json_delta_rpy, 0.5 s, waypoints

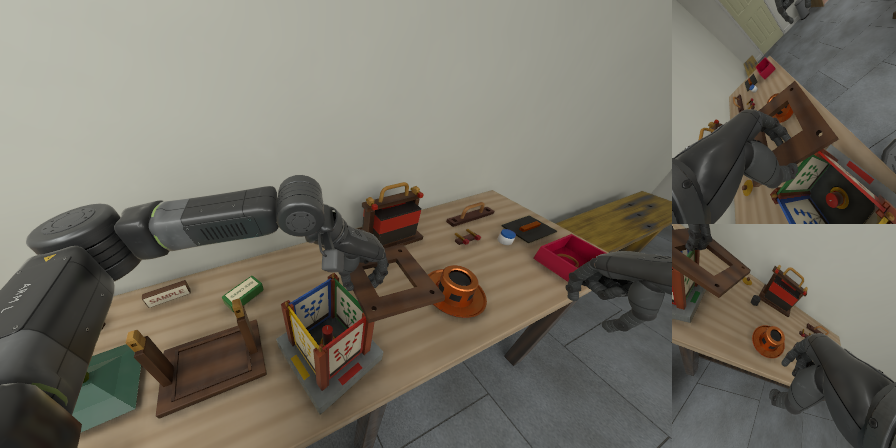R 401 -338 303, -1 -1 -100, 91 42 -1, 25, tips 15 19 124, 15 75 125, 6 43 74, -10 40 66, -21 39 59. L 421 32 257, 0 0 -100, -49 87 0, 32, tips 15 -22 124, 23 -70 125, 6 -70 125, -10 -42 56, -22 -42 51. Base. Camera 81 16 660, 78 16 -61, 20 -98 0

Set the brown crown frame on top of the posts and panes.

{"right": {"position": {"x": -0.5, "y": -0.3, "z": 0.1}, "rotation": {"roll": -0.1, "pitch": 0.0, "yaw": 0.0}, "thumb": {"thumb_x": 0.1, "thumb_y": -0.2, "thumb_z": 0.0}, "index": {"index_x": 0.0, "index_y": -0.1, "index_z": 0.0}, "middle": {"middle_x": 0.0, "middle_y": 0.1, "middle_z": -0.1}, "ring": {"ring_x": -0.1, "ring_y": 0.0, "ring_z": 0.0}, "little": {"little_x": 0.2, "little_y": 0.7, "little_z": -0.8}}, "left": {"position": {"x": -0.5, "y": -0.4, "z": 0.6}, "rotation": {"roll": -0.1, "pitch": -0.1, "yaw": 0.0}, "grip": 0.18, "thumb": {"thumb_x": 2.0, "thumb_y": -22.8, "thumb_z": -5.9}, "index": {"index_x": -1.3, "index_y": 11.7, "index_z": -3.2}, "middle": {"middle_x": -0.4, "middle_y": 10.8, "middle_z": -3.3}, "ring": {"ring_x": -0.2, "ring_y": -0.3, "ring_z": -0.3}, "little": {"little_x": 0.4, "little_y": 0.0, "little_z": -0.1}}, "base": {"forward": -33.0, "left": -24.4, "turn_left": 14.8}}
